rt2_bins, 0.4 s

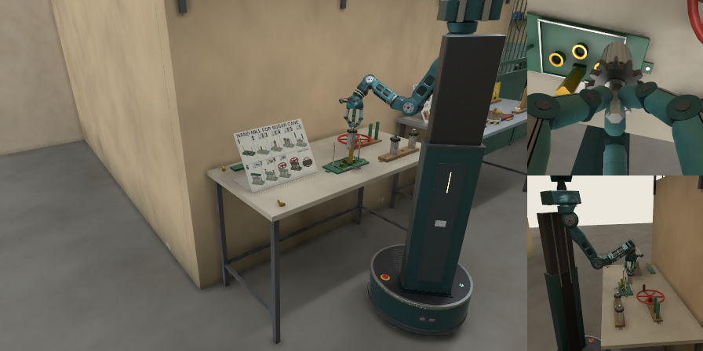R 249 413 211, -9 4 -100, 44 -90 -7, 6, tips 0 -11 151, 10 6 152, -10 6 152. Base. Camera -1750 505 797, 89 19 -41, 19 -98 -3

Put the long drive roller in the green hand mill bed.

0 78 159 105 120 109 190 219 128 128 128 128 128 128 128 128 128 128 128 128
